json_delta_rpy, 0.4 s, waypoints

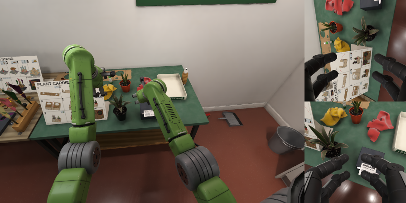R 696 -11 1127, 63 22 -74, 34 -94 1, 20, tips 18 -18 147, 18 18 147, -18 18 147, -18 -18 147. L 677 179 1248, 53 0 -85, -85 0 -53, 65, tips 18 40 142, 18 -40 142, -18 -40 142, -18 41 141. Base. Head -6 45. Camera 112 -9 1684, 70 -8 -71, -11 -99 0

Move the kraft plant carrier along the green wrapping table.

{"right": {"position": {"x": 1.2, "y": -0.2, "z": -0.9}, "rotation": {"roll": 0.0, "pitch": 0.1, "yaw": 0.0}, "thumb": {"thumb_x": 0.0, "thumb_y": -0.1, "thumb_z": 0.1}, "index": {"index_x": 0.0, "index_y": 0.6, "index_z": 0.5}, "middle": {"middle_x": 0.0, "middle_y": 0.8, "middle_z": 0.3}, "ring": {"ring_x": 0.0, "ring_y": -0.6, "ring_z": 0.5}}, "left": {"position": {"x": 1.3, "y": -0.1, "z": -0.8}, "rotation": {"roll": 0.0, "pitch": -0.1, "yaw": -0.1}, "grip": 0.52, "thumb": {"thumb_x": 0.0, "thumb_y": 0.2, "thumb_z": 0.0}, "index": {"index_x": 0.0, "index_y": -0.4, "index_z": -0.4}, "middle": {"middle_x": 0.0, "middle_y": -0.4, "middle_z": -0.4}, "ring": {"ring_x": 0.0, "ring_y": 0.3, "ring_z": 0.0}}, "base": {"forward": 75.5, "left": -1.7, "turn_left": 0.1}}
